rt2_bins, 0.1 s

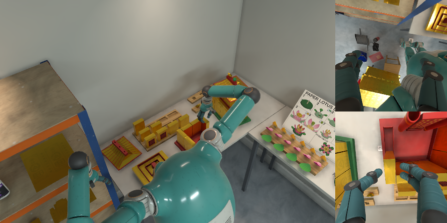R 339 -519 902, 0 3 -100, 10 100 3, 38, tips 0 -28 145, 12 27 147, -12 27 147. L 199 349 1200, 0 0 -100, 0 -100 0, 126, tips 0 75 145, 12 -74 147, -12 -74 147. Base. Camera -486 482 2268, 54 -45 -71, -68 -73 -5

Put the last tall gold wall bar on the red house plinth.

0 135 135 134 128 128 120 174 128 128 128 128 128 128 128 128 128 128 128 128 128 128 128 0 128 128 128 128 128 128 128 128 128 128 128 128
